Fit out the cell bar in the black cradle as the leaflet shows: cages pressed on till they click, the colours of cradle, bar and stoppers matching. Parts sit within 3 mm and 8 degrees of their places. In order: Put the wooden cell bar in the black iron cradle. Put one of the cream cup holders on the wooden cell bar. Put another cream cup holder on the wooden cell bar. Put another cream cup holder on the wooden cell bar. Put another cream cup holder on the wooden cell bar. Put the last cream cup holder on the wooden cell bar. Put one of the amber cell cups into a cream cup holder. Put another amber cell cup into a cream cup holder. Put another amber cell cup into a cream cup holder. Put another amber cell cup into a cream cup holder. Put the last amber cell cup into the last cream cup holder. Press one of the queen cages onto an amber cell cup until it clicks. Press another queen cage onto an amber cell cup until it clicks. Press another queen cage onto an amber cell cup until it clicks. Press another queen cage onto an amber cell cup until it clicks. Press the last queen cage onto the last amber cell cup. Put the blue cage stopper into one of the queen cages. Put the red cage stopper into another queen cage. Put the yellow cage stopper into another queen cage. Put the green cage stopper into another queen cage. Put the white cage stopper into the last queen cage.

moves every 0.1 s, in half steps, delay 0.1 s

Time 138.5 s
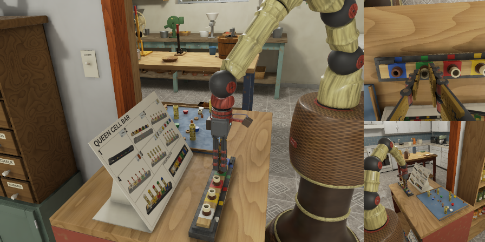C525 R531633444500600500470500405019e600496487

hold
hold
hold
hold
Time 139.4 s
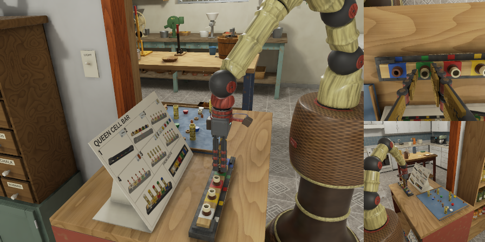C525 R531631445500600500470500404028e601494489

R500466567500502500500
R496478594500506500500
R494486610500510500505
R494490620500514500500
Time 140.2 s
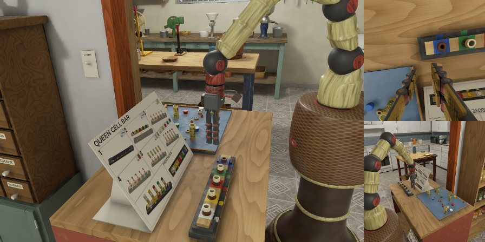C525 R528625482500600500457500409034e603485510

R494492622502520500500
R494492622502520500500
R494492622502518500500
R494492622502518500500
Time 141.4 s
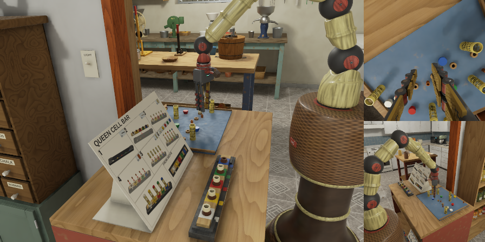C525 R523622555500600499426500433033e602485543

R496500610502516500500
R495508602502510500500
R496516594
R496526578502502502500
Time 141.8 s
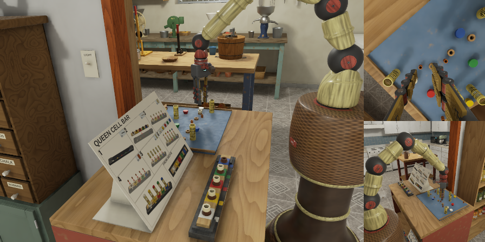C525 R522623577501600499420500440033e600489553

R497532559
R499538536
R501542522
R501536508
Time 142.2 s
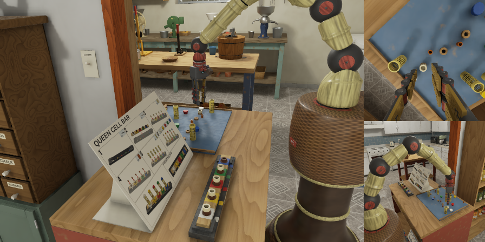C525 R521630588500600499420500440033e596494559

R502524502
R502508498
R504500497500500500500
hold
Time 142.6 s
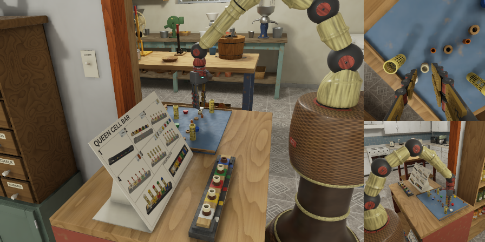C525 R521635589500600500420500440033e595496560

hold
hold
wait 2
R501496494
hold
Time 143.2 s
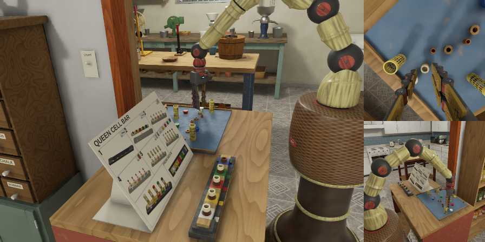C525 R521635589500600500420500440033e595496560

R503496493
hold
hold
hold
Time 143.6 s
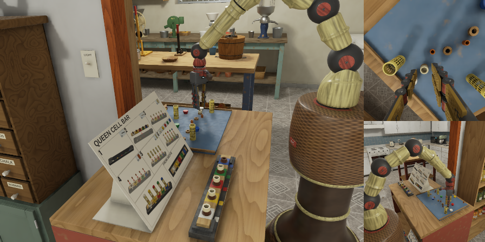C525 R521635588500600500420500440033e595496559

R502514500
R502530500
R502534500
R500520500500500502481
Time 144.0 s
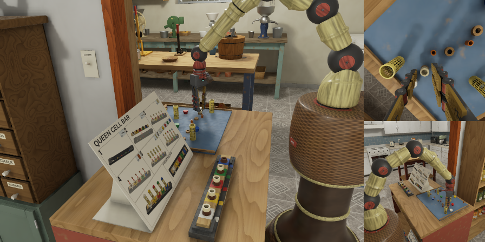C525 R521640588501600500420500440033e593499560

hold
R506500497
hold
R502496498
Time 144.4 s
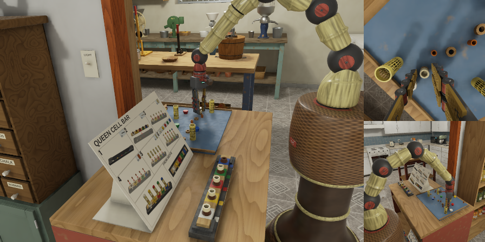C525 R521642588500600500420500440030e592499561

Re484504502
hold
hold
hold
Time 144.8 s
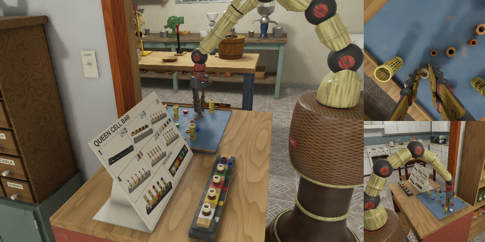C525 R521642588500600500420500440020e592499561

hold
R504494497500500500490
R504478497
R501458496
R503442491
R505440481
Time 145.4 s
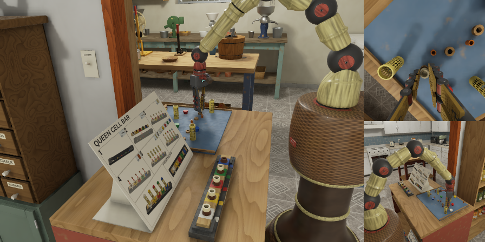C525 R521635588500600500420500440020e595495559

R506444471
R506450459
R508458446500498498500
R508462434500494500500
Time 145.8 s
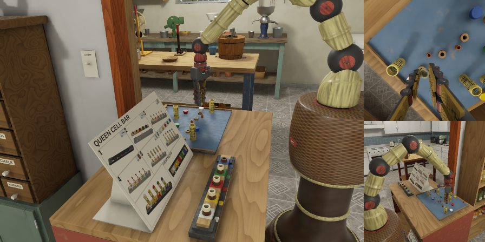C525 R522627582500600500420500440019e599489554

R510470422500490500500
R511476413500486500500
R514484403500484498500
R512490393498482498500
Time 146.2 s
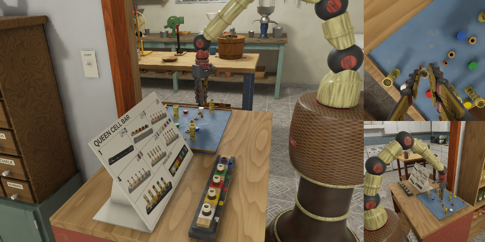C525 R524621566500600501425500434019e603484545

R513494387498480500500
R515496384498480500500
R517496384498480500500
R515496384498480500500
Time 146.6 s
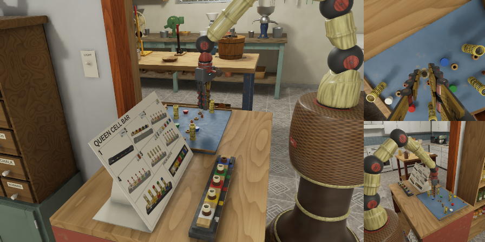C525 R526621544500600501434501425019e605481535

R515496384498480500500
R515498384498480500500
R515498384498480498500
R513496387498480498500
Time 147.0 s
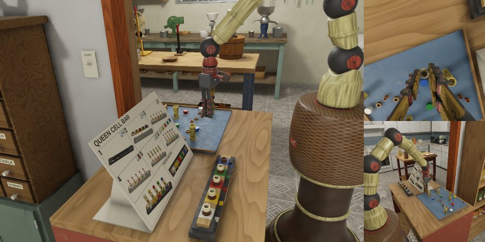C525 R529621520500600501445501416019e607480524

R513496387498480500500
R515496386498480500500
R515496386498480500500
R513496387498480500500
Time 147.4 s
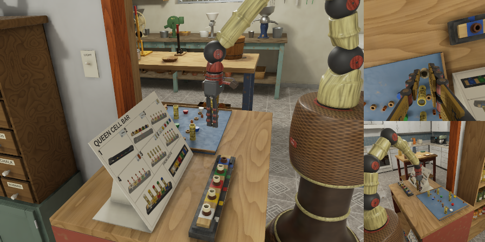C525 R532621497500600501457501410019e608481514

R513496387498480500500
R513498389498484500500
R514500393498490498500
R513506401
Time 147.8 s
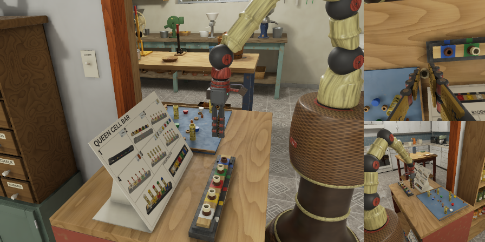C525 R534621474500600501469501405019e608483503

R509516426496498501500
R507522452
R505522479
R501516496
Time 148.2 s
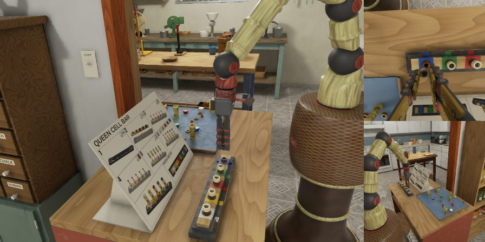C525 R536625460500600500470500405019e607486497

R500508502
R502502502500500500500
R502498502
hold
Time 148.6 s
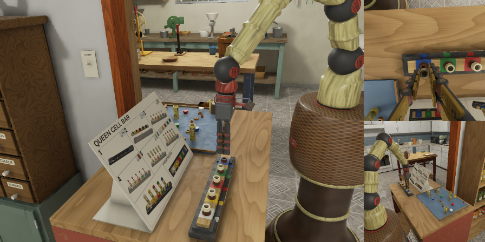C525 R536627459500600500470500405019e606487497

hold
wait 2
R501496506
hold
R503496506
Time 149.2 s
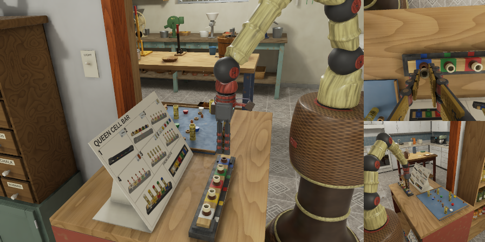C525 R536627460500600500470500405019e606487497

hold
hold
hold
R502504502
R502512502
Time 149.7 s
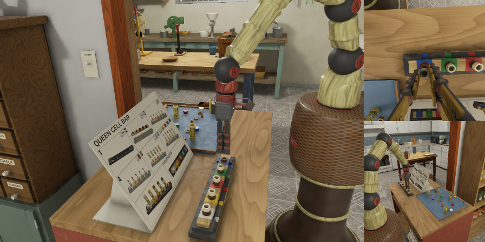C525 R536627460500600500470500405019e606487497

R502518502
R500516502
R502512502
R502508502
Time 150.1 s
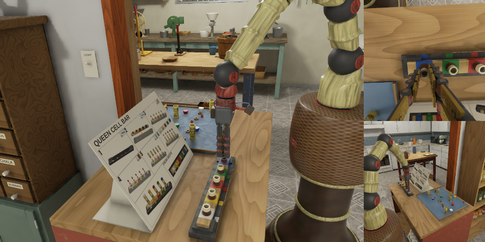C525 R536631460500600500470500405019e604489496

R502508502
R503510504
hold
hold
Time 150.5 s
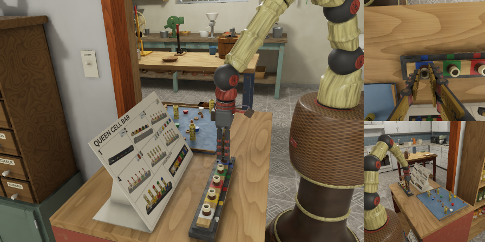C525 R536633460500600500470500405019e603490496

hold
R502498502500500500510
R502498502500498500509
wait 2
R502496502
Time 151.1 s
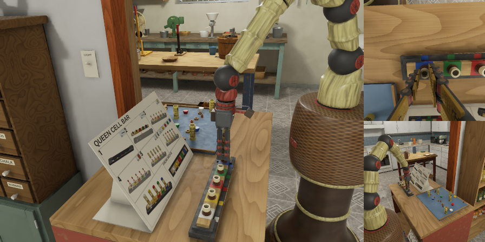C525 R536634460500600500471500404025e603491496

hold
hold
R503494504
R501478508
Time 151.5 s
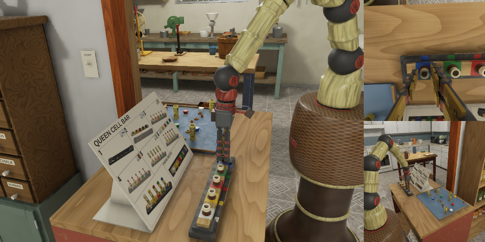C525 R536633460500600500471500404028e603490496

R500462516
R498456539500504500500
R499466563500508500500
R499478585500518500500
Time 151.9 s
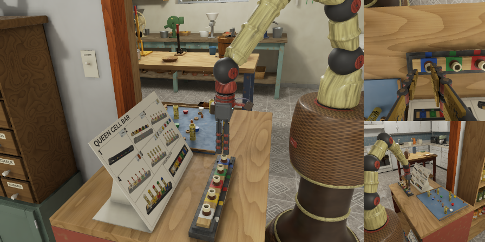C525 R536626469500600500467500405028e606486501

R496488596500530500496
R496492596500538500500
R496494592500540500500
R493492588502542500500
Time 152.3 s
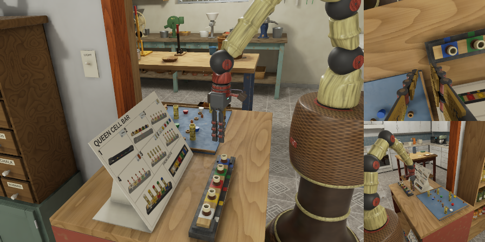C525 R535625485500600499447499415028e607483510

R491492588502542500500
R487492589502542500500
R483494590502542500500
R481494588502542500500
